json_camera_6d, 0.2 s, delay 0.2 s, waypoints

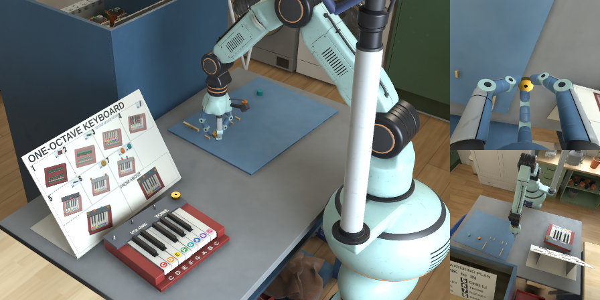R -25 -53 1860, -2 81 59, -77 37 -52, 19, tips 0 -16 146, 15 9 146, -16 8 146. Base. Camera 1140, 1 -81 -59
{"arm": {"position": [-0.025, -0.053, 1.860], "rotation": [0.639, 0.462, -0.615, -0.769, 0.367, -0.523], "gripper": 0.019, "thumb": [0.000, -0.016, 0.146], "index": [0.015, 0.009, 0.146], "middle": [-0.016, 0.008, 0.146]}, "base": [0.000, 0.000, 0.000]}

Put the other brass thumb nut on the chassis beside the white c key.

{"arm": {"position": [-0.079, 0.006, 1.777], "rotation": [0.943, 0.207, -0.262, -0.334, 0.546, -0.769], "gripper": 0.004, "thumb": [0.000, 0.000, 0.138], "index": [-0.004, -0.001, 0.134], "middle": [0.006, -0.004, 0.132]}, "base": [0.000, 0.000, 0.000]}
